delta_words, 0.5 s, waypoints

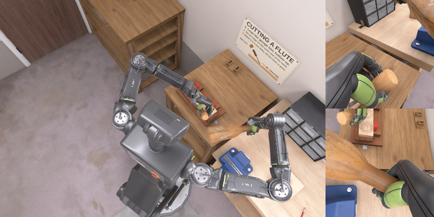R 434 1209 406, -10 91 -40, -12 39 91, 0, tips 14 46 120, 21 43 123, 4 45 124, -12 47 122, -27 47 108. L 222 1293 552, 4 89 -46, -100 0 -8, 32, tips 10 -20 124, 21 -67 126, 5 -67 125, -13 -65 121, -27 -62 109. Base. Camera 2278, -2 91 42, 100 2 0

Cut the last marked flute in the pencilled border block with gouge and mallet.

R left 1 up 2 tipleft 1t514534477i496470478m501490493l500499500 L up 2 close 15t506461487i499524491m500511496r501505499l500499500 B500500500
